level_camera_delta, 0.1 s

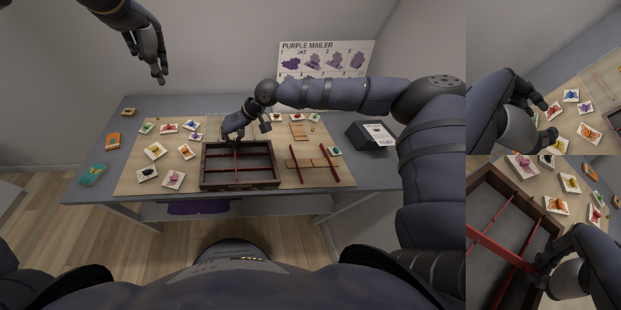R 5 449 380, 7 100 6, -100 7 -4, 0, tips 16 40 124, 24 53 125, 6 53 125, -10 43 56, -22 42 51. L -156 175 349, 0 100 0, 7 0 -100, 14, tips 15 -26 124, 15 -66 126, 6 -44 74, -10 -40 66, -21 -39 60. Base. Camera 523, 0 81 58, 100 0 0

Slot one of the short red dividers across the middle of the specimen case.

R500503499502502500501t502515495i498491496m499493496r500500500l500500500 L500500500500500500501t500500500i500500500m500500500r500501500l501500500 B500500500
